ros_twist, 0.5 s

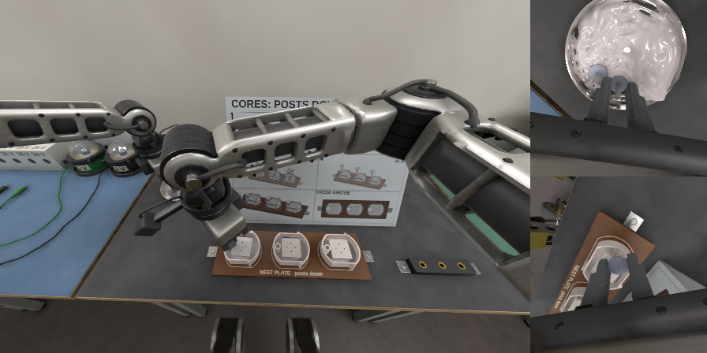R 279 80 876, 0 -2 -100, 73 68 -1, 23. L 467 271 828, 0 0 -100, -73 -68 0, 19. Base. Head 0 46. Camera 121 0 1216, 70 0 -72, 0 -100 0

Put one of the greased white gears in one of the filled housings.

right_twist: {linear: {x: 0.000, y: 0.001, z: -0.022}, angular: {x: 0.00, y: 0.00, z: 0.00}}
right_gripper: {position: 0.000}
left_twist: {linear: {x: 0.000, y: 0.000, z: 0.000}, angular: {x: 0.00, y: 0.00, z: 0.00}}
left_gripper: {position: 0.019}
cmd_vel: {linear: {x: 0.000, y: 0.000}, angular: {z: 0.000}}
head: {pan: 0.00, tilt: 0.00}
